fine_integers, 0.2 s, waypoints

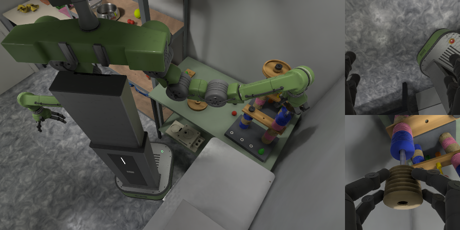R 62 -808 1155, 23 -36 -90, 84 54 0, 29, tips 19 -25 144, 18 21 144, -18 35 146, -18 -34 146. L 11 507 843, 0 0 -100, 51 -86 0, 126, tips 18 74 147, 18 -74 147, -18 -74 147, -18 74 147. Base. Camera -546 -357 1942, 53 9 -84, 12 -99 -3
6242,-80772,115475,13105,24050,-2889,2908,1862,-2453,14447,1842,2055,14384,-1842,3453,14636,-1842,-3400,14646,1088,50718,84256,30280,8328,-7,12610,1843,7399,14658,1842,-7407,14654,-1842,-7408,14654,-1842,7407,14654,0,0,0

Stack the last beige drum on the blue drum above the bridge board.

6215,-80734,112372,13120,24045,-2902,2823,1864,-2432,14440,1842,1969,14356,-1842,2027,14378,-1842,-1989,14381,1090,50731,84242,30263,8323,-26,12610,1843,7400,14657,1842,-7408,14653,-1842,-7408,14654,-1842,7408,14653,1,3,0
